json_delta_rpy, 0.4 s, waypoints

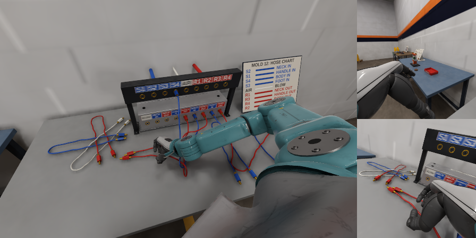R 453 -235 892, 24 41 -88, 92 -38 8, 12, tips 17 28 106, 18 66 107, 6 43 73. L 394 476 1064, 68 -21 -70, -52 -82 -25, 72, tips 15 12 123, 16 -106 124, 6 -44 74. Base. Head -42 42. Camera 105 -56 1449, 55 -50 -67, -67 -74 0

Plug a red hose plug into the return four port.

{"right": {"position": {"x": 3.7, "y": 6.1, "z": -30.0}, "rotation": {"roll": 0.0, "pitch": 0.0, "yaw": -0.1}, "grip": 0.15, "thumb": {"thumb_x": -0.3, "thumb_y": -1.2, "thumb_z": 0.3}, "index": {"index_x": -0.3, "index_y": 1.4, "index_z": 0.7}, "middle": {"middle_x": -0.5, "middle_y": 0.1, "middle_z": 0.8}}, "left": {"position": {"x": 0.1, "y": 0.0, "z": 0.0}, "thumb": {"thumb_x": 0.0, "thumb_y": -0.3, "thumb_z": 0.1}, "index": {"index_x": 0.2, "index_y": -0.1, "index_z": 0.4}, "middle": {"middle_x": 0.0, "middle_y": 0.0, "middle_z": -0.1}}, "head": {"pan": 0.1, "tilt": 0.0}}
